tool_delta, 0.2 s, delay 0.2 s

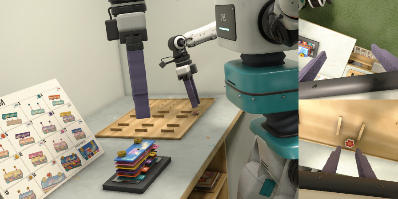R 147 407 1542, 20 98 -6, 28 0 96, 41. L -37 172 704, 0 100 0, 8 0 -100, 128. Base. Camera 462, -3 23 97, 99 11 0

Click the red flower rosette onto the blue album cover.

R502502505500500504500 L500500500 B500500500
